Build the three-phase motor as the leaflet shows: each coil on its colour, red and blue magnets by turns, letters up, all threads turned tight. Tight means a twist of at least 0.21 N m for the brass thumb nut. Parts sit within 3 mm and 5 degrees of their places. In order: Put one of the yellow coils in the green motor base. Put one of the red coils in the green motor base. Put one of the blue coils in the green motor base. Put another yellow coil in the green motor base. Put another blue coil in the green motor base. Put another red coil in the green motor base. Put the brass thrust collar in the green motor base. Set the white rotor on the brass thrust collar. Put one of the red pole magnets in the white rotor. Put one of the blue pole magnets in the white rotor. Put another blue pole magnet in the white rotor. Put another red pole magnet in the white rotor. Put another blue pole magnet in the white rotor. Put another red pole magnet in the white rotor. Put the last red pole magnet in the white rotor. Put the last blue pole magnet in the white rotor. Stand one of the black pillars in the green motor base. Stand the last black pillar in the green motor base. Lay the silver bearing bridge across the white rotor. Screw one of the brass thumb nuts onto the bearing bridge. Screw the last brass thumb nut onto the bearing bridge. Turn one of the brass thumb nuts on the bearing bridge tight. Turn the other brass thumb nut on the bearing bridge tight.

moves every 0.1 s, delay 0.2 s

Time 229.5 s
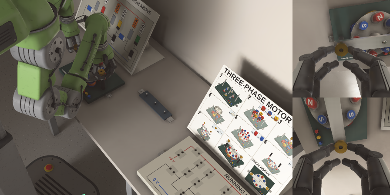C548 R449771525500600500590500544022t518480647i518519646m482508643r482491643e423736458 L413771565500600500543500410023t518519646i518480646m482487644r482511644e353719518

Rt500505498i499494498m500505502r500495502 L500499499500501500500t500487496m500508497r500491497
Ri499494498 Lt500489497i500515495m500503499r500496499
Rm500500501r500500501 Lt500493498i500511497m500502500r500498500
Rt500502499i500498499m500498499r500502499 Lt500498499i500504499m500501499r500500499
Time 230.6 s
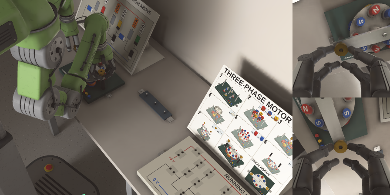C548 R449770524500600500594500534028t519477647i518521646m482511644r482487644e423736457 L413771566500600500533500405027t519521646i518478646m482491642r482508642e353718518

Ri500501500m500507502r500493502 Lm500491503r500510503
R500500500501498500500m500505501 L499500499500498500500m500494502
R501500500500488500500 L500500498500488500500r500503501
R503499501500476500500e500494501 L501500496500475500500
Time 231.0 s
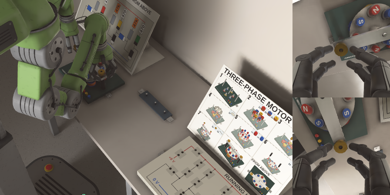C548 R449770524500600500594500534034t519474647i518524647m482522646r482478646e423736457 L413771566500600500533500405034t519525646i518475646m482479645r482521645e353718518

R504499502500462500500r500499500 L503499494500462500500
R505500504500453499500 L505499494500453500500r500501500
R504500506500446499500 L506500494500446500500
R503499507500443500500 L507499495500443500500
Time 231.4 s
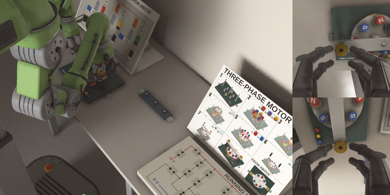C548 R450770525500600500579500562035t519474647i518525647m482525646r482476646e423734458 L414771565500600500561500421034t519525646i518475646m482476646r482524646e353720518

R502499508500442500500 L508499497500441500500
R500499508500441500500 L508500499500441500500
R498500508500441500500 L508500501500441500500
R496500507500441500500 L508499502500441500500
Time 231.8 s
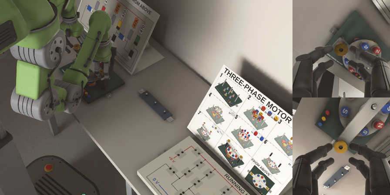C548 R452770528500600500510500600035t519474647i518525647m482525646r482475646e424731460 L417771563500600500599500490034t519525646i518475646m482476647r482525646e355724519

R494499507501441499500 L507499504500441500500
R493499506501441499500 L506499506500441500500
R492499504500441500500 L504500507500441500500
R491499502500441500500 L502499507500441500500
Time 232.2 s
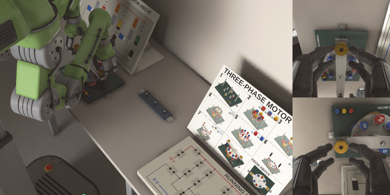C548 R450771532500600500431500572035t519474647i518525647m482525646r482475646e424727461 L420771564500600500573500568034t519525646i518475646m482476647r482525646e359728521

R491499500500441500500 L500499508500442500500
R491500498500442500500 L499499508500442500500
R491499497500441499500e497486493 L497500508500441500500
R491499495500441500500e497492493 L495500507500441500500
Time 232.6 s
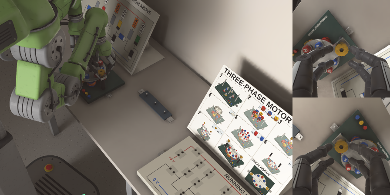C548 R447770533500600500400500496035t519474647i518525647m482525646r482475646e424723461 L421771567500600500497500600034t519525646i518475646m482476647r482525646e362731524

R493499493500441500500 L493499506500441500500
R494500492500441500500 L492500505499441500500
R496499491500441500500 L492498504500441500500
R497500490500441500500 L491500501500441501500
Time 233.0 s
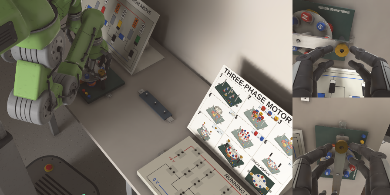C548 R444771532500600500430500429035t519474647i518525647m482525646r482475646e422720458 L420771570500600500429500571034t519525646i518475646m482476647r482525646e363735526

R500500490500441500500 L490499499500441501500
R502500490500441499500 L490500497500441500500
R503499491500441499500 L491500495500441500500
R505500492500441500500e500522498 L493500494500441500500e490486492
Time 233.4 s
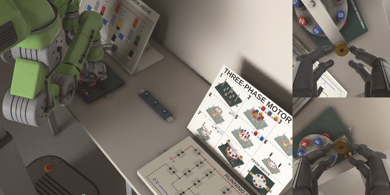C548 R443771528500600500508500400035t519474647i518525647m482525646r482475646e421716454 L417771572500600500400500493034t519525646i518475646m482476647r482525646e361736525

R506499494500444500500e501525501 L494499493500444500500
R506499496500448500500e501511501 L496499493500448500500
R505500497499456500500e500502501 L497500493500456500500e495499495
R505499498500466500500e501498501 L499499495500467500500
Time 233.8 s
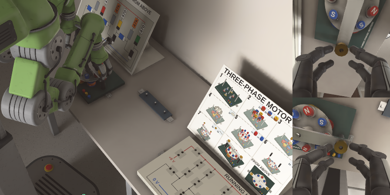C548 R445770525500600501585500448035t519474647i518525647m482525646r482475646e421721452 L413771570500600500447500415033t519525646i518475646m482476647r482525646e358733523

R503500499500481500500 L499500496500481500500
L499500498
hold
L499499499500500500500
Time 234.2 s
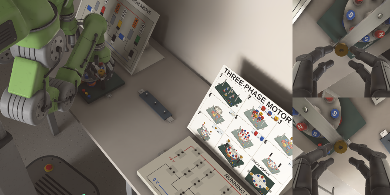C548 R447770524500600501600500493035t519474647i518525647m482525646r482475646e421721452 L413771568500600499491499400033t519525646i518475646m482476647r482525646e357733521

Rt500503500i500497500m500498500r500503500 Lt500498500i500502500m500503500r500498500
Rt500506500i500495500m500495500r500505500 Lt500496500i500504500m500505500r500496500
Li500504500
Rt500505500i500495500m500496500r500505500 L500500500t500496500i500504500m500505500r500496500
Rt500504499i500496499m500497499r500504499 Lt500496500i500499500r500496500
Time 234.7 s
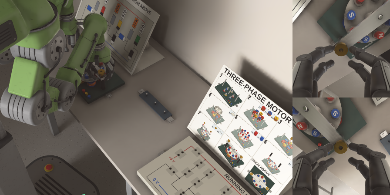C548 R447771524500600500600500495032t519476647i518524647m482524646r482476646e421721452 L412771567500600500494500400032t519524646i518476646m482477647r482524646e357733521

Rt500509497i500488496m500490497r500510497 Lt500496499i500506498m500506498r500495498
Rt500512495i500484493m500486494r500514494 Lt500490496i500516495m500514494r500486495
Ri500485495m500489496r500511496 Lt500483493i500525490m500522490r500478491
R499499499500502499500t500512496i500484495m500492498r500507498 L499499500500502500500t500482492i500526489m500521490r500479491
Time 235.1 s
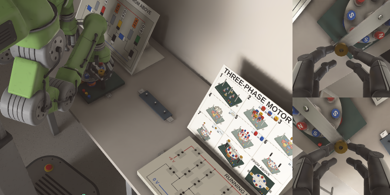C548 R447771524500600500600500495025t519480647i518520647m482517645r482484646e421721452 L413771567500600499494499400026t519520647i518478646m482483646r482518646e357733521

R497499499500512499500i500485495m500497500r500502500 L499499501501512500500t500480492i500528488m500515493r500485493
R495499500500524500500m500499500 L499499503501525500500i500527489m500513494r500487494
R494499501501537500500t500510497i500487496m500501500r500499500 L500499505500538499500t499482493i500525490m500511495r500489495
R493499503501547500500t500506498i500492498m500506502r500495502 L501499507500547499500t499484494i500523491m500509496r500490496
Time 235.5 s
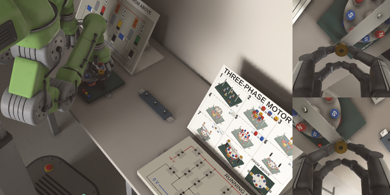C548 R447771524501600500599499488023t519480647i518519646m482507642r482493642e421721452 L413771568500600500487500401022t519519646i518481646m482495641r482506641e357733521

R492499505500554500500i500493498r500494502 L503499507501554500500t499486495i500521492m500507497r500493497
R493499506500558500500r500496502 L505499506501558500500t500487495i500519493m500505498r500494498
R494499507500559500500i500491497m500501500r500499500 L507499505500559500500t500488496i500517494m500504499r500496499
R496499508500559500500t500508497i500489496m500498499r500502499 L508500504500560500500t500489496i500516494m500502499r500497499
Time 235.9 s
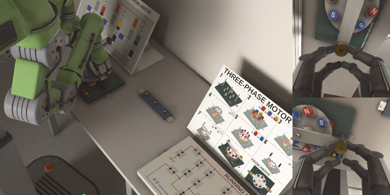C548 R444771525501600500572500431023t518481647i518520647m482511644r482490644e421725453 L414771570500600500431500428022t519519646i518481646m482495642r482507642e358730522

R498500508501559500500t500509497i500487496m500496499r500504498 L508499502501559500500i500515495m500502499r500498499e504487502
R500500509501559500500t500510497i500485495m500494498r500506498 L508499500501559499500t500490497i500513496m500501500r500499500e503487501
R502499508501559501500i500484494 L508500497500559499500t499491497i500512496m500500501r500500499e502489500
R504499508500559501500i500486495r500503499 L508500495500560500500m500499500r500501500e503490500
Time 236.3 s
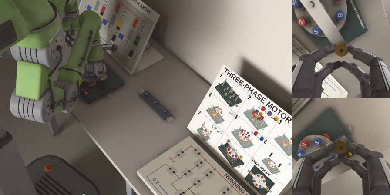C548 R443771529501600500496500400022t518481646i518520646m482511643r482490643e422729457 L417771572500600500400500505023t519520646i518480646m482494642r482507643e360726524

R505499507500559500500t500508497i500488496m500501500r500499500 L506500494501559500500t499492497i500511496m500499500e501490498
R506499505500559500500t500506498i500490497m500503501r500496501 L505500493501559500500i500510497r500501501
R507499503500559500500t500505498i500492498m500505502r500495502 L504500492500559500500i500511496
R508500502500559500500i500493498m500505502r500495502 L502500491500559500500t500491497i500514495m500502499r500498499
